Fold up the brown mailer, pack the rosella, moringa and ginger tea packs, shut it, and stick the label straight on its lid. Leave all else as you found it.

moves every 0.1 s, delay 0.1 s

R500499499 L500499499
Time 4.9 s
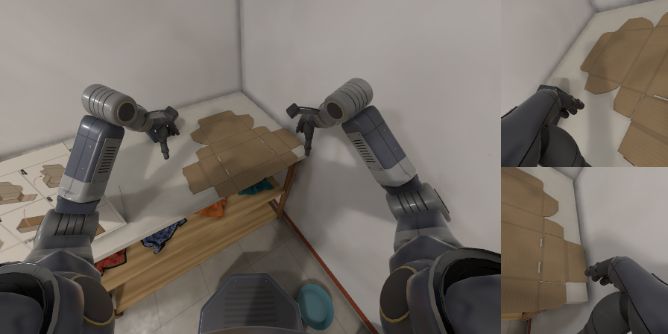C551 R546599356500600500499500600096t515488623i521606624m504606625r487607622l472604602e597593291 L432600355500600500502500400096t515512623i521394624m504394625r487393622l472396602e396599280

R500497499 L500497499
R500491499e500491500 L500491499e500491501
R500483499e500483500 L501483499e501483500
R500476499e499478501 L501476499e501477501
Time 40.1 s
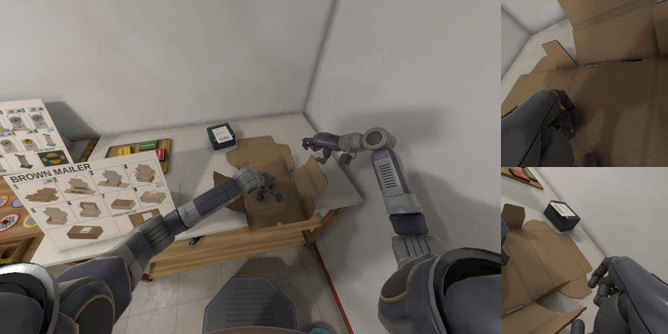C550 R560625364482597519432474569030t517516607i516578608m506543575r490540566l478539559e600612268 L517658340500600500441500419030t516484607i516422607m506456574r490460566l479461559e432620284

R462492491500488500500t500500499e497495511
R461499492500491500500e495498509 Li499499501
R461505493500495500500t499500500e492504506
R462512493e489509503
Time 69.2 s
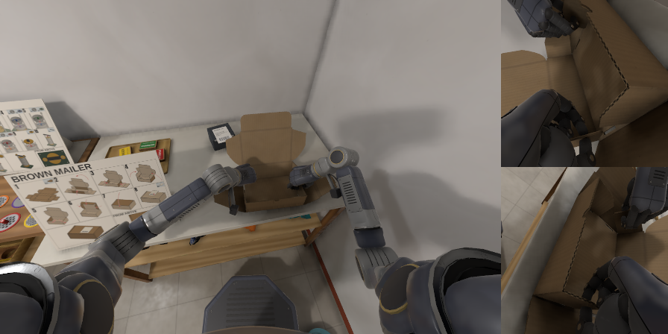C550 R550651341513598516401511510000t514536605i520550604m507545563r490543556l478541551e582626265 L492648348477583551406495465000t517464606i520449606m506453568r490459557l478459552e415619277

L501514494517497505500
L500516495515497504500
L500517497510498503500
L499518500
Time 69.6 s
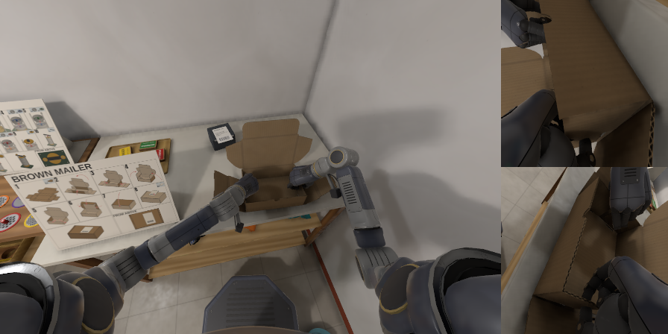C550 R550651341513598516401511510000t514536605i520550604m507545563r490543556l478541551e582626266 L493651346471565570407499462000t517464606i520449606m506453566r490458556l478458551e418627263

L500518500
hold
L502513503
hold
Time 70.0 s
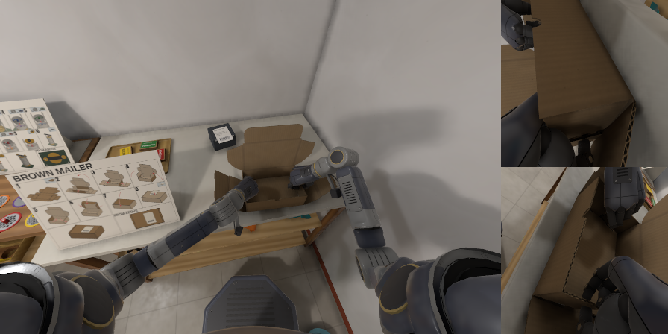C550 R551651342513598516401512510000t514536605i520550605m507545563r490543556l478541551e582626266 L493653345472565571407500464000t516464606i520450605m506453565r490458556l478458551e418628262

hold
hold
hold
hold
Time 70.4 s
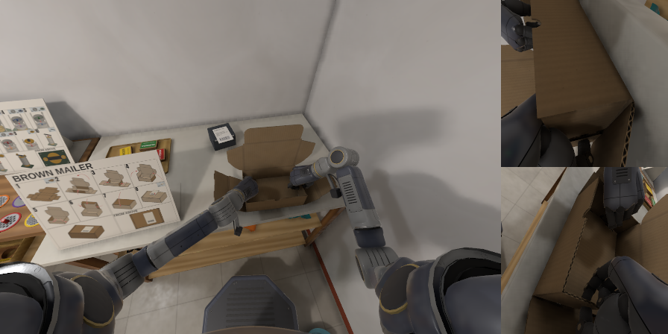C550 R550651342513598516401512510000t514536605i520550605m507545563r490543556l478541551e582626266 L494653345473565571407500464000t515464606i520450605m506452565r490458556l478458551e418628262

hold
hold
L501511503502496503500
hold
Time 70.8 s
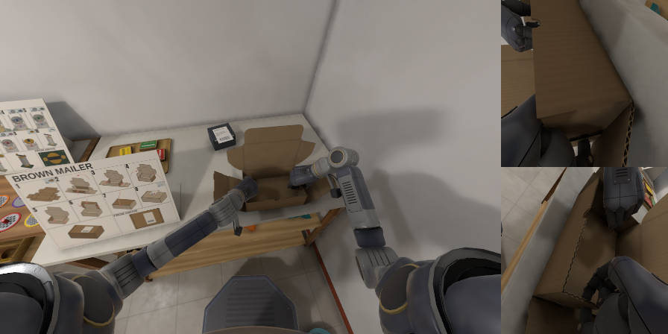C550 R550651342513598516401512510000t514536605i520550605m507545563r490543556l478541551e582626266 L494653345473565571407501464000t515464606i520450605m506452565r490458556l478458551e418628261

hold
hold
Rt504515492i502487493
Rt501504498i501496498
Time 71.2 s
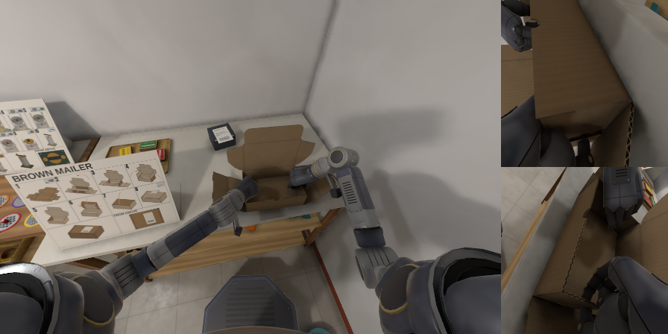C550 R550651342513598516401512510000t514536605i520550605m507545563r490543556l478541551e582626266 L493653345473564572407501464000t515464606i520450605m506452565r490458556l478458551e418628261

Rt500499500i500501500
Rt500497500i499502500
Rt501496501i499504501
Rt501494500i499507501m500498503r500500501l500500501
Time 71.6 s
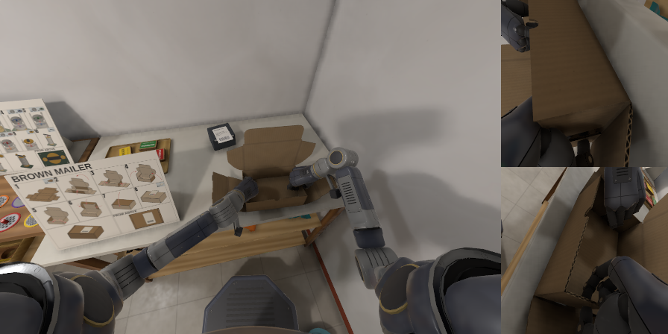C550 R550653341513598516401512510000t514534605i520551604m507546560r490543556l478541551e582626265 L493653345473564572407501464000t515464606i520450605m506452565r490458556l478458551e418628260

Rt502489502i498513502m500499506r500498504l500499503
Rt502491502i498512502m500498513r500499503l501497504
Rt502498501i498508502r500498506l501498505
Ri499504501m500500513r500500504l501500503
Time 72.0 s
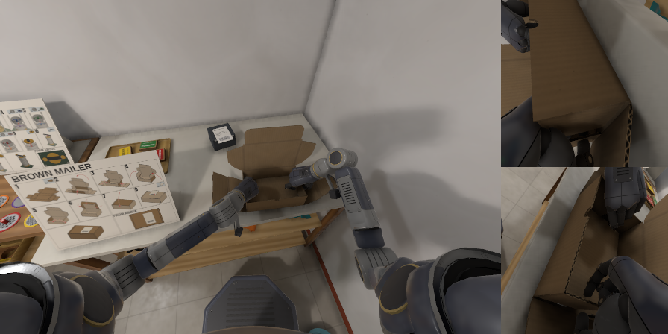C550 R550653341513598515401512510015t515524607i518563607m507544564r490541559l478540554e582627265 L494653345473564572407501464000t515464606i520450605m506452565r490458556l478458551e418628260

Rt501503499m500500505r500500504l500500502
Rt501502499m500500501l500500502
R499497500t501502499r500500503
R500487500r500499503l501500502
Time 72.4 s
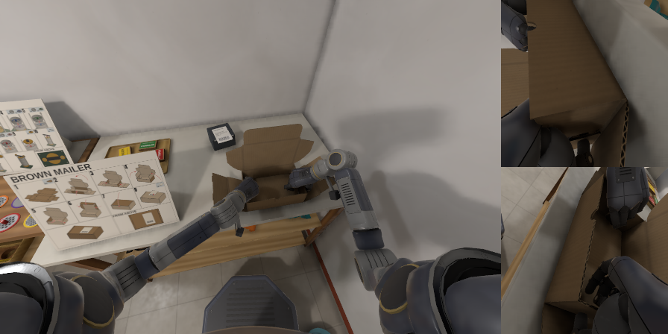C550 R550654341513598515401512509015t517525607i517567608m507543576r490541563l478539557e581627264 L494653345471563572407500463000t515464606i520450605m506452565r490458556l478458551e418629260

R500476499r500499503
R499472499r500499501
R501471500500501501500
R505470501500505503500r500500499
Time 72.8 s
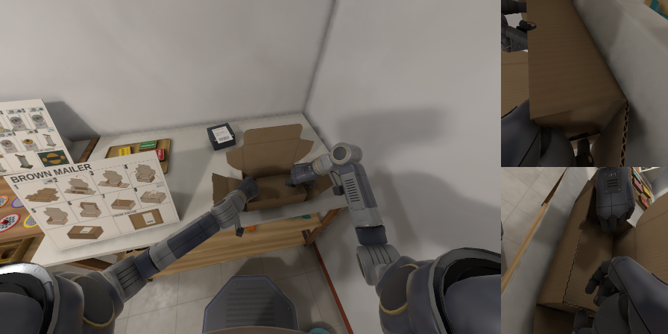C550 R550647340513598515401511509014t517527606i517567608m507543574r490540567l479539559e583625267 L494653345471563572407500463000t515464606i520450605m506452565r490458556l478458551e418629260

R508472501499508505500t500499500e509493505
R511476500499511507500
R514480501499513508500
R514483501499514508500
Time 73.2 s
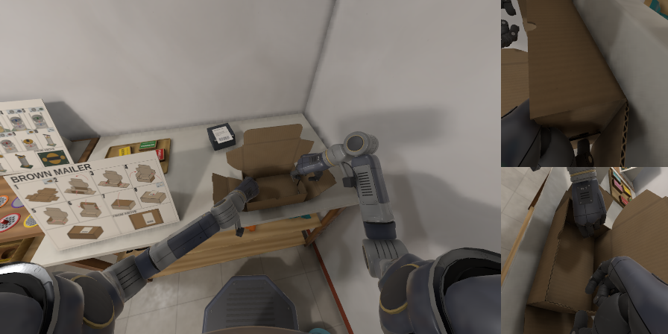C550 R553633340507599514402504521014t517526606i517567608m507543574r490540566l479539559e586622269 L494653345471563572407500463000t515464606i520450605m506452565r490458556l478458551e418629260

R514484501499514508500
R514484500499514509500
R514484500499514509500
R514484501500514508500
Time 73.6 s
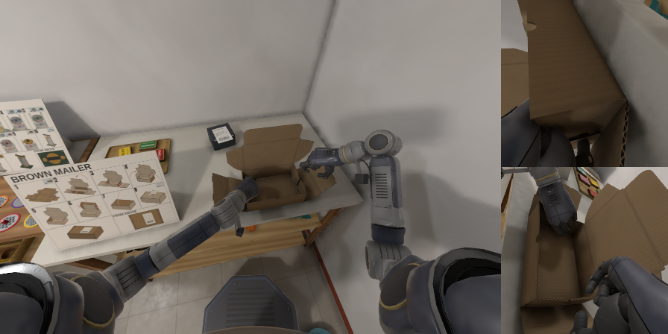C550 R558627341499599512408494538014t517526606i517567608m507543574r490540566l479539559e587623267 L494653345471563572407500463000t515464606i520450605m506452565r490458556l478458551e418629260

R514484501500514508500
R514484500499514508500
R512486500499512507500
R507492500500507504500
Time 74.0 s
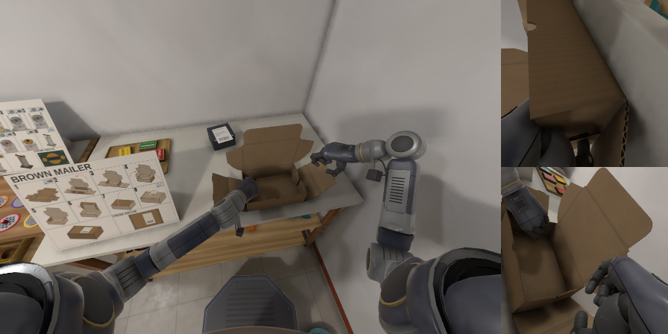C550 R565618341487598513422482559014t517526606i517567608m507543574r490540566l479539559e587623265 L494653345471563572407500463000t515464606i520450605m506452565r490458556l478458551e418629260

hold
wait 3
R499501500
hold
hold
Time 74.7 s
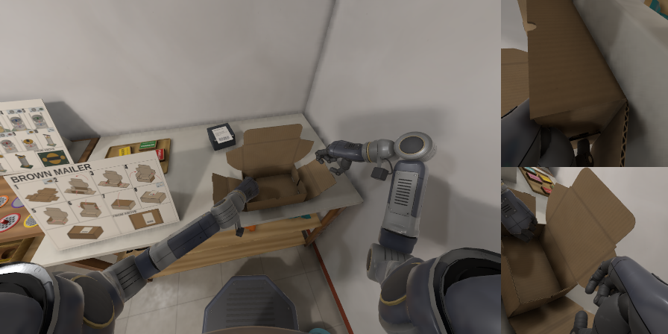C550 R566616341484598514426479564014t517526606i517567608m507543574r490540566l479539559e587624265 L494653345471563572407500463000t515464606i520450605m506452565r490458556l478458551e418629260

R499500500
Rt500499503i500502504m499500502
Rt501492511i499511513m499502515r500499506l500500502
Rt501478517i501526517m498516536r499505532l501497517
Rt500469514i502532511m498547546r497534552l498514542
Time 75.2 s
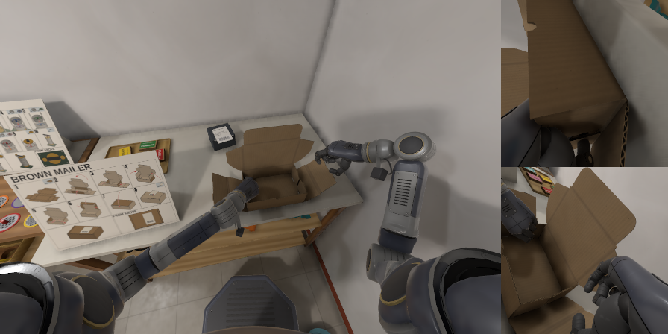C550 R566617341484598514426479564024t518521614i516576618m506544585r490539571l479538561e587624265 L494653345471563572407500463000t515464606i520450605m506452565r490458556l478458551e418629260

Rt499472505i505521503m499558532r498556546l493548544
Rt497485500i504509499m500539512r498559521l492562524
Rt497493498i502503499m500521500r499531503l494546501
Rr500515498l499522493
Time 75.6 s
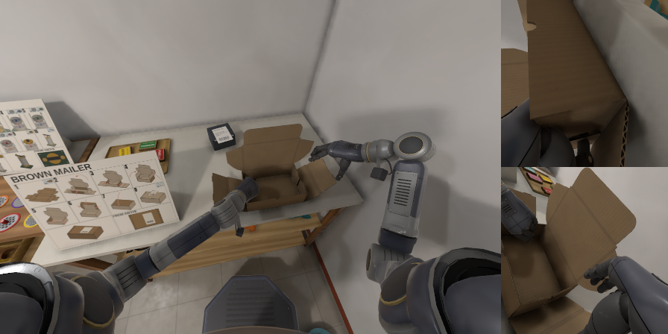C550 R566617341484598514426479564096t516490624i521602626m504599626r487598624l472591608e587624265 L494653345471563572407500463000t515464606i520450605m506452565r490458556l478458551e418629260

Ri500503499m500505500l500509495
R501501501500501500500t500507501i500497500m500495500r500499499l501495502
R511506504501507500500t500515501i500489500m500488500r500490499l500489505
R521511508502513500500t500516501i500487500m500488500r500489499l500488504
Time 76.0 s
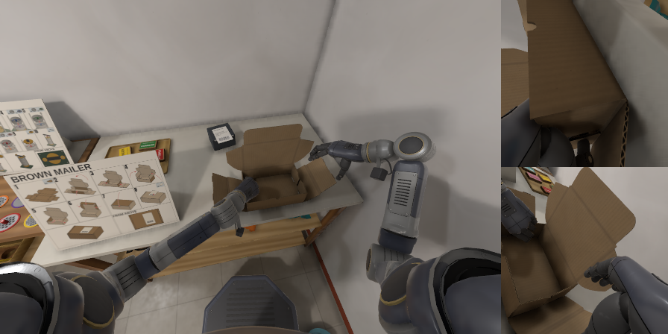C550 R567617341485598515427479565094t515493624i521601625m504602625r488603622l473596607e587624265 L494653345471563572407500463000t515464606i520450605m506452565r490458556l478458551e418629260

R525513510502516499500t500513500i500489500m500488500r500489500l500488501
R526513511502518499500t500514500i500488500m500488500r500487500l500489500
R525513511503518499500t500514500i500487500m500488500r500487500l500489500
R523515511503517499500t500513500i500488500m500488500r500488500l500495500
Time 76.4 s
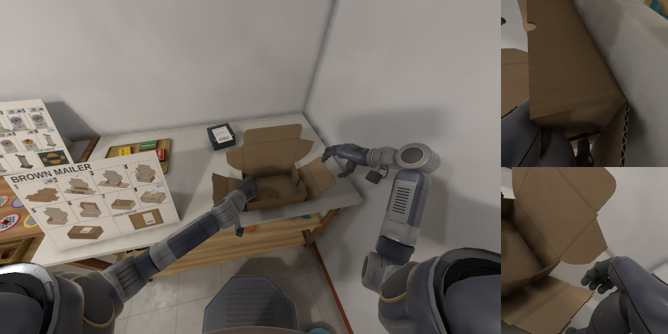C550 R578623346490597521446477581058t515512624i521584625m504586625r488586622l473579609e584627260 L494653345471563572407500463000t515464606i520450605m506452565r490458556l478458551e418629260

R519522509502514499500t500510500i500488500m500488500r500488500l500495500
R513528507502509499500t500502500i500495500m500489500r500489500l500496500
R501527503502500498500t500502500i500495500m500495500r500495500
R490520499501492497500m500500499r500497500
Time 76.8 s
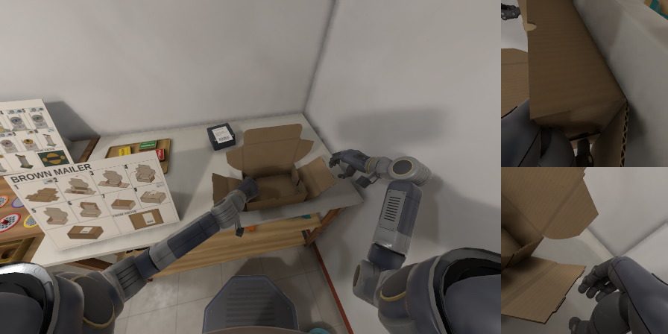C550 R586631349494597525460475588035t515522624i521572625m504572625r488573622l472573609e578630256 L494653345471563572407500463000t515464606i520450605m506452565r490458556l478458551e418629260

R481505497501486496500t501514497i500491498m500498499e503500499
R476492496500483495500t501502500i500498500m500499500
R475488496500482495500t501511498i501494499m500495500
R477486497501482495500t500495501i501504501m500500501
